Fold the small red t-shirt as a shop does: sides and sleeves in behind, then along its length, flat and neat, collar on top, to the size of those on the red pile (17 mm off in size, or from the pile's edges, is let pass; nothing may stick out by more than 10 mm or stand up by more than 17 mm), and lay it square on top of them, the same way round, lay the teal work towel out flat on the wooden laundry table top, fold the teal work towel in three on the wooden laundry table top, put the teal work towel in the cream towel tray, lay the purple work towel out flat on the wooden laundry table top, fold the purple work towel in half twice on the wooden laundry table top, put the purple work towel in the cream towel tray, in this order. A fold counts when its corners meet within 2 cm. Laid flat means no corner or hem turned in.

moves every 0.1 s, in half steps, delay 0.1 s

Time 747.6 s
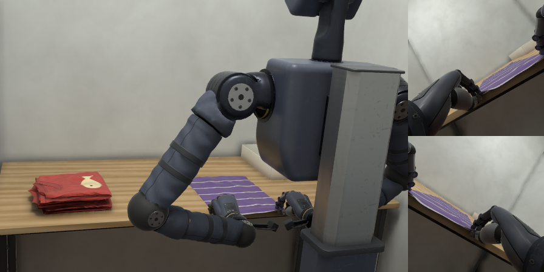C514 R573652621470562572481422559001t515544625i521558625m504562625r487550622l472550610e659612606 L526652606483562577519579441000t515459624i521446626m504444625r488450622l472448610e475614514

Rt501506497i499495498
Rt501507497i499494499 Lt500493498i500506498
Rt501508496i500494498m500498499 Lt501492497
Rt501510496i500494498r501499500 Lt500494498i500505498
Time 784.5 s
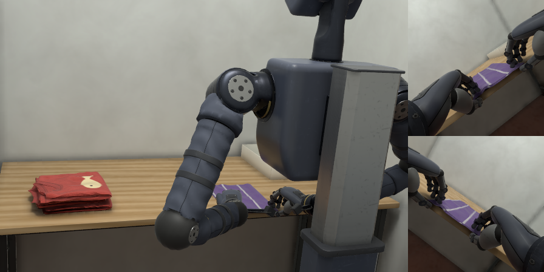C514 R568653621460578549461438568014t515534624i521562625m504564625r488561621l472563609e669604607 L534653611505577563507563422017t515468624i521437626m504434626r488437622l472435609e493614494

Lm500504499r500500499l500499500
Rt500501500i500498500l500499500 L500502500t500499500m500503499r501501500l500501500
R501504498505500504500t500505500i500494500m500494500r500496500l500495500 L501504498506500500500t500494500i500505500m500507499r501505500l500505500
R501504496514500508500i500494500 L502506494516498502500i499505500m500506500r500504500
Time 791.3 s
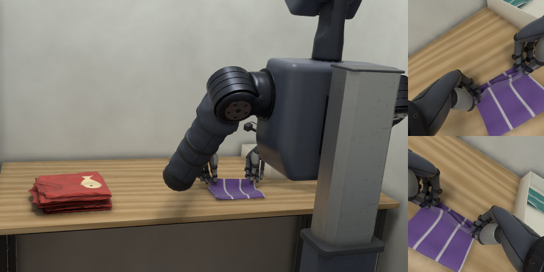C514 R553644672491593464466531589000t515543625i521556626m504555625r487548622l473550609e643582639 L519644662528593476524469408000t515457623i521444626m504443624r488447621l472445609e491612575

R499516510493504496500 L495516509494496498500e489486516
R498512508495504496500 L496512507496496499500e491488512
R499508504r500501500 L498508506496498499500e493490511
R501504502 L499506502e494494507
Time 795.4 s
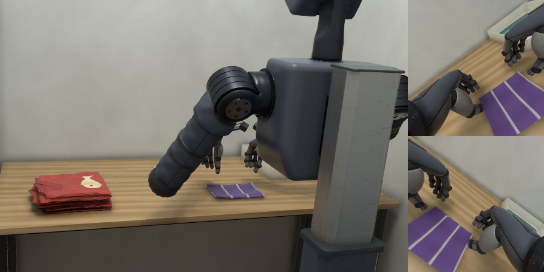C514 R553632671484599499457494590034t515522624i521571626m504572625r488572622l473574609e652580638 L520632661514599509517507402034t515477625i521429625m504428625r488428622l473426609e482613564

Re499524489
R498500499e496550476
Re492562467
Re489560464
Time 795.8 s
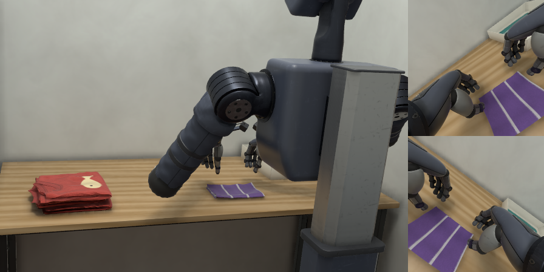C514 R553632670484599499457494590034t515522624i521571626m504572625r488572622l473574609e652589633 L520632661514599509517507402034t515477625i521429625m504428625r488428622l473426609e482613565

Re485560463
Re482558460
R500500500e478558459
Re473556455
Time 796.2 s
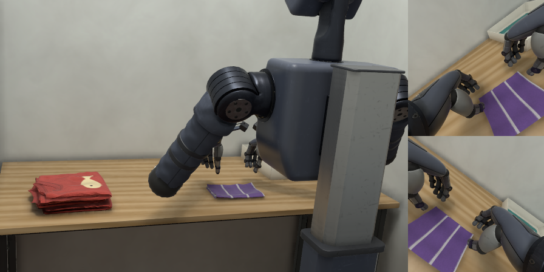C514 R553632670483599499457494590034t515522624i521571626m504572625r488572622l473574609e648601625 L520632661514599509517507402034t515477625i521429625m504428625r488428622l473426609e482613564

Re467556454
Re466548456
hold
R500500500502500499500
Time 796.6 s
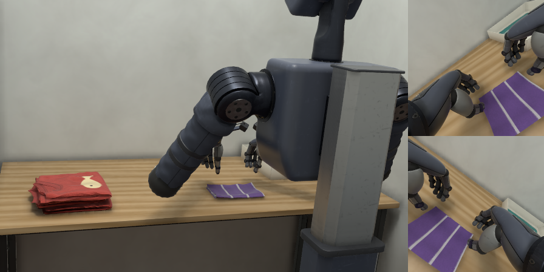C514 R553632670483599499457494590034t515522624i521571626m504572625r488572622l473574609e643610618 L520632661514599509517507402034t515477625i521429625m504428625r488428622l473426609e482613565

hold
hold
hold
R502502494498498499500t500495500i500505500m500505500r500505500l500505500 L502502494500502500500t500505500i500495500m500495500r500495500l500495500
R505506489 L503506488498504501500
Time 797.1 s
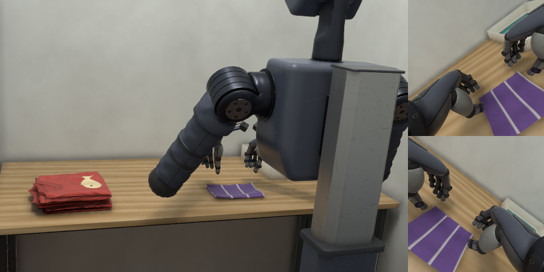C514 R553632670484599500457493590034t515522625i521572626m504572625r488572622l473574609e642610617 L520632661514599509517507402034t515478625i521428625m504428626r488428622l473426609e482613564

R508512479499496498500 L506512479496504501500
R512516470497494497500l500501500 L506516469496504501500
R513518466497494495500 L507518465496506501500
R513518466497494495500 L507518465495508503500
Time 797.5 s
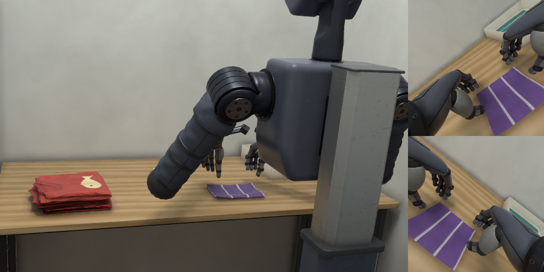C514 R555635665486599497454496588044t515517624i521576626m504576625r488577622l472579609e646611614 L521635655513599506513505401044t515482625i521424625m504424626r488423622l473421609e480614560

R513518466497494495500 L507518465495508503500
R513518466497492497500 L507518465494506500500e487500478
R513520466497492497500 L508518463494506500500e487500480
R513518466495494495500 L507518465495506503500
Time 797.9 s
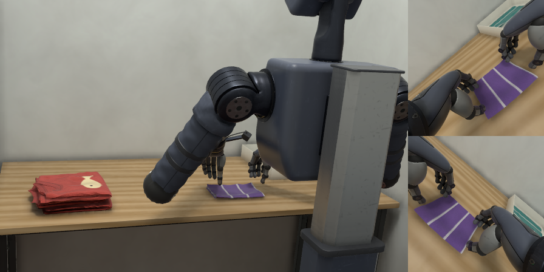C514 R558638659489599495450499586044t515517624i521576626m504576625r488577622l472579609e649612612 L523638648512599502509501400044t515482625i521424625m504424626r488423622l473421609e479614557

R513518466495494495500 L507518465495506503500
R511516468497494497500 L507518467496506501500
R509514475499496498500 L505514474496506501500
R506510485499496498500 L502510484
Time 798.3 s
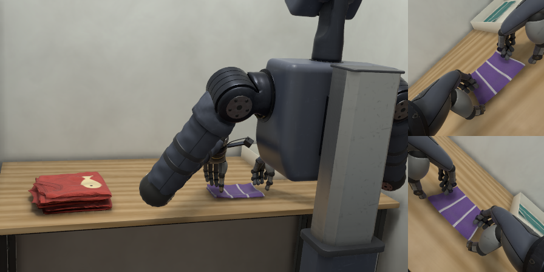C514 R561643651493599491445503584044t515517624i521576626m504576625r488577622l472579609e653613608 L524643640511599498504498400044t515482625i521424625m504424626r488423622l473421609e477615551

R502514494 L502514492
R501520498 L501520498
R501522498 L500522500
R500518500 L500520500
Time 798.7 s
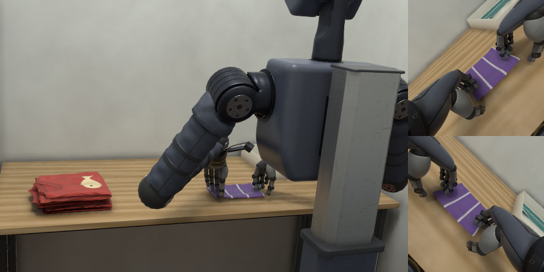C514 R562646649493599491444504583044t515517624i521576626m504576625r488577622l472579609e654613607 L525646639510599497503497400044t515482625i521424625m504424626r488423622l473421609e477616549

R500514500 L500514500
R500512500 L500510500
R500508500 L500508500
R500504500 L500506500
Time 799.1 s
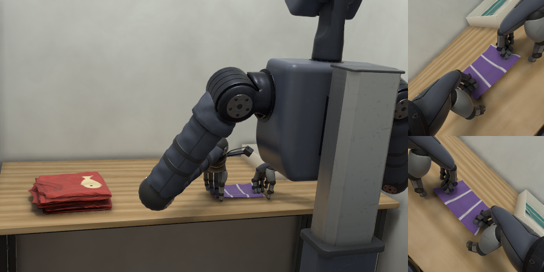C514 R562649649494599491444504583044t515517624i521576626m504576625r488577622l472579609e654614606 L525649638510599497503497400043t515482625i521424625m504424625r488423622l473421609e477616549

L500506500498500499500
Rm500500501
hold
Lm500498501
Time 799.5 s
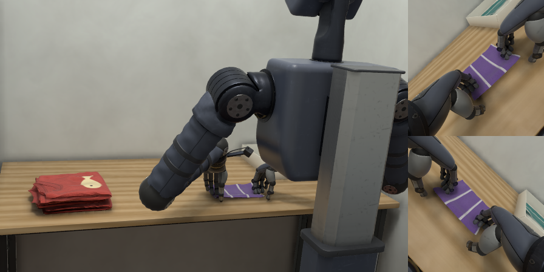C514 R562649649493599491444503583044t515517624i521576626m504576625r488577622l472579609e654614606 L525649639510599497503497400043t515482625i521424625m504425625r488423622l473421609e477616549

L501504498
R501504498 L502504494
R502504492i499500499 L503506490m500498501
R506502485 L504506485
R508502479 L506506477m500499501
R509504475m499500500 L509506474
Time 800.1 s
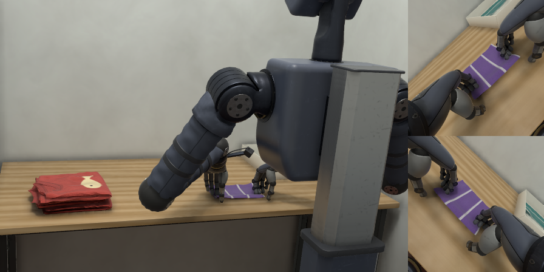C514 R562649648493599491444503583044t515517624i521576625m504576625r488577622l472579609e654614605 L525649637511599498503497400044t515482625i521424625m504423625r488423622l473421609e477616547

R507504473i501500501 L508506471
R508502471 L508506469m500501501
R510502472 L508506469
R510502472 L510506470m500502501
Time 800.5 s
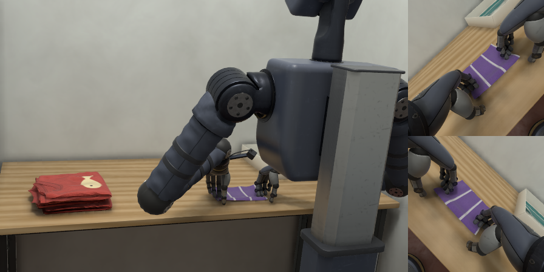C514 R564649643493599492444503583044t515517624i521577625m503577625r488577622l472579609e657615602 L527649632511599498503498400045t515483625i521424625m504422625r488423622l473421609e477617543

R510502472 L511506468
R507502473m501500500 L509506467m500502500
R508502471 L508506469m500502500
R508502471 L508506469
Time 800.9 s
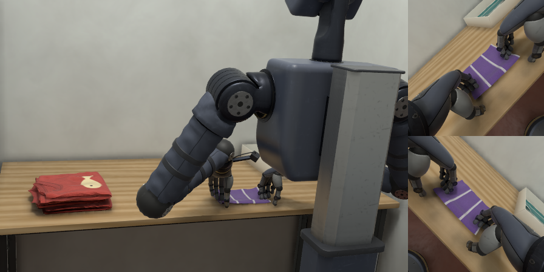C514 R566649637493599491444503583044t515517624i521576626m504577625r488577622l472579609e659615599 L529649626511599498503498400044t515483625i521424625m504423626r488423622l473421609e477617539

R509502474 L508506469
R509502475 L508506471
R508502477 L509506475
R505502483i499500500m500499501 L505506481
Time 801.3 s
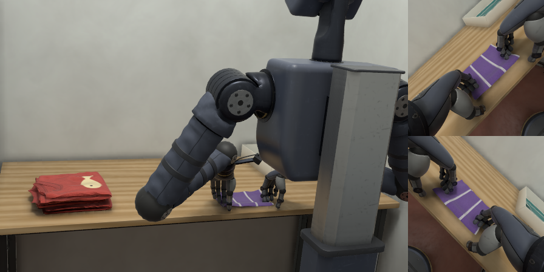C514 R568649631493599491444503583044t515517624i521576626m504577625r488577622l472579609e662615596 L531649620511599498503497400044t515483625i521424625m504423625r488423622l473421609e477617534

R503502490i499500499 L504506486
R501502496
hold
Rm500499500
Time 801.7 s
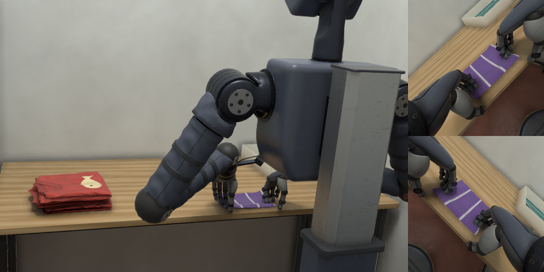C514 R568649629493599491444503583044t515517624i520576625m504576626r488577622l472579609e663615594 L531649617510599498503497400044t515483625i521424625m504424625r488423622l473421609e477618533

Ri501500501
R501504498 L501506496
R501504496501500502500 L502506494502500501500
R502504494505500504500m499500500 L500508492506500500500
R503506490509500505500 L501510488508500500500
R505508489511502507500 L502510486510500501500
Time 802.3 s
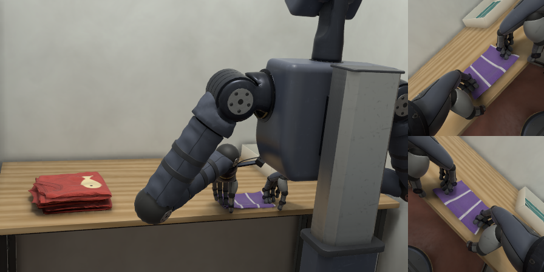C514 R569649628491599495444500583044t515517624i521576626m504576625r488577622l472579609e665615592 L532649617510599502503501400044t515483625i521424625m504424625r488423622l473421609e477617529

R505508489516502511500 L504512485516498500500
R505510489521504514500m500499500 L504514485523496500500
R503510488522504516500 L504514485527496501500m500502500e505492443
R503510490521502514500i499500500 L503514488527498501500
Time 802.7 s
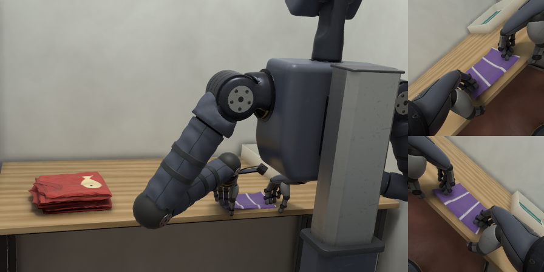C514 R569650626483598508447484583044t515517624i521576626m503577625r488577622l472579609e670615582 L532650615510598517505517401044t515483625i521424625m504423626r488423622l473421609e477616519

R502510494520502512500i499500499m501499500 L502514492523498500500
R501510496516502511500 L502512494516498500500
R501506498509502506500 L501510496510500501500
R500504500503500503500 Lm500503500
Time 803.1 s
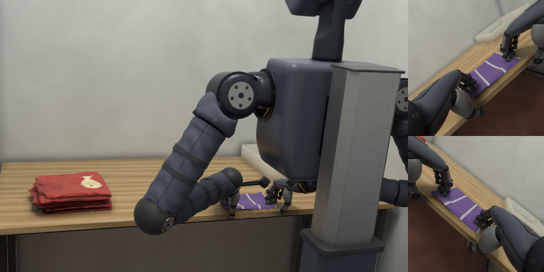C514 R569652625475594521450469581045t515517624i520577625m504577625r488577622l472579609e672615575 L533651614509594533506532405044t515483625i521424625m504423625r488423622l473421609e480616511

Rm500498500 L500506500
Ri501500501
R500502500500500500500t500505500i501497501m500495500r500496500l500495500 Lt500495500i500504500m500506500r500504500l500504500
R501504498507502504500t500512500i500489500m500488500r500488500l500487500 L501508496506498500500t500488500i500511500m500513500r500512500l500512500
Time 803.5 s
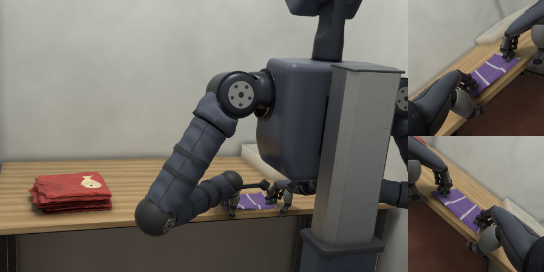C514 R569652626474594522450467580044t515517624i521577625m504576625r488577622l472579609e673614574 L533652614509594534505534406044t515482625i521424625m504423625r488423622l473421609e480616511

R501506496512502508500t500512500i500488500m500488500r500488500 L502510494514498502500t500488500i500511500m500501500r500512500l500512500
R502506492514502508500t500502500i500498500m500499500r500495500l500496500 L503510490514498502500t500498499i499500500m500503499r500504500l500504500
R501508490512502508500t501508498i500495499m500496499r500496500l500497500 L504510493512498501500t501491497i499502499m500506498r500503500l500503500
R500508494512502509500t501514496i500492498m500494498r500496500l500496500 L504508495515498500500t501487496i500507498m500509498
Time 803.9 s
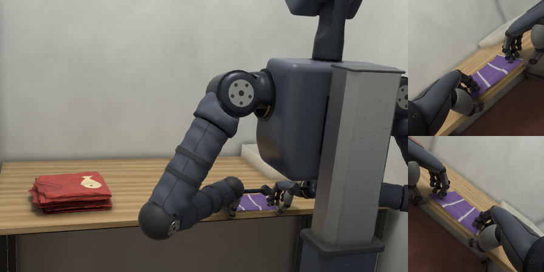C514 R569652625470591530452459578027t515526625i521568626m504569626r488565622l472567609e673615568 L533652613508591542506541409031t515474625i521431626m504425626r488434622l472433609e483616506

R500504492512502509500t501518495i499488497m500492498e500500463 L505506491516498500500t501484496i500509498m500509498
R501504488516502509500t501510497i500493498m500495499 L505506489518498501500t500492499i500504500m500506500
R502506492518502511500t500501500i500499500m500499500 L502506492520496501500t500499500i500499500m500502500
R502506494520502512500i500499500m500499500r500499500l500499500 L502506494522496502500t500500501i500499500m500502500r500501500l500501500e562498457
